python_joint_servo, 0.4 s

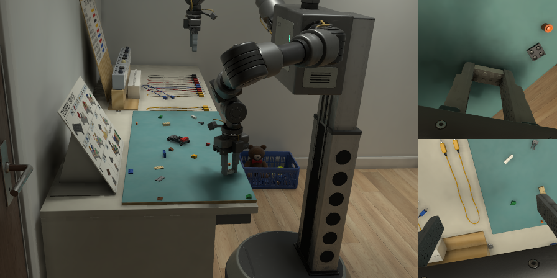R joints -29 136 33 123 -62 29 154, 424 -377 324, 0 0 -100, 0 100 0, 110. L joints 90 41 -125 131 -62 -22 -68, 353 279 34, 0 0 -100, -89 -46 1, 31. Torso joints 760. Base. Camera 610 1610 668, -13 -92 -36, -99 12 4
right.servo_j([-0.506, 2.369, 0.567, 2.142, -1.087, 0.504, 2.695])
right.gripper.move(0.110)
left.servo_j([1.572, 0.710, -2.181, 2.278, -1.080, -0.376, -1.190])
left.gripper.move(0.031)
torso.move(0.760)
base.move(0.000, 0.000, 0.000)

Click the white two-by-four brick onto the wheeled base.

right.servo_j([-0.514, 2.368, 0.566, 2.143, -1.084, 0.496, 2.696])
left.servo_j([1.656, 0.514, -2.105, 2.222, -1.128, -0.226, -0.983])
left.gripper.move(0.000)
torso.move(0.763)
